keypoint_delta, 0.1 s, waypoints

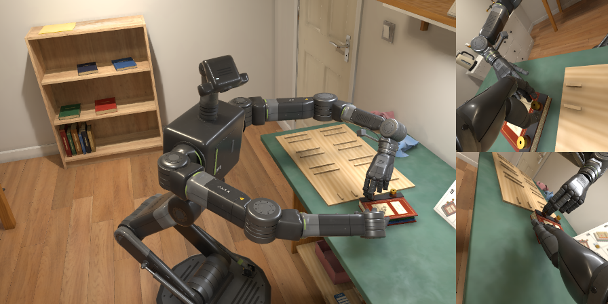R 390 958 1015, 7 98 17, 39 -19 90, 31, tips 56 104 74, 27 143 98, 5 156 99, -18 145 97, -40 121 88. L 446 892 1169, 0 100 -1, 57 0 82, 28, tips 15 -25 124, 24 -68 125, 6 -68 125, -10 -40 66, -21 -39 60. Base. Camera 955, -3 51 86, 100 6 0

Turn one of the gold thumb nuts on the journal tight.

R499513502501500500498503492t499500500i500502497m500498502r500499501l500502498 L501501500497500496502500503t500499499i500499500m500500500r500499499l500500499 B500500500
